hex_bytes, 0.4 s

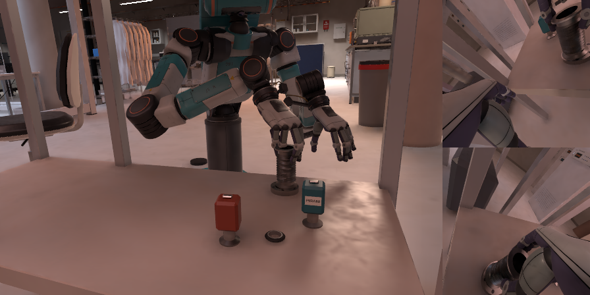R 150 231 728, 1 100 0, 49 0 -87, 49, tips 15 15 122, 23 77 123, 6 79 123, -8 28 65, -16 31 56. L 298 278 869, 0 100 0, -42 0 91, 93, tips 15 10 122, 21 -103 119, 4 -105 123, -13 -106 119, -28 -101 98. Camera 777, -1 27 96, 100 5 0

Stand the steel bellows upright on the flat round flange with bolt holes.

8008008008008008007517F875381A8098628017FF85980D7F77FF8167EB7FF7F6800800800800800800000800800800800800800800800800800800800800800800
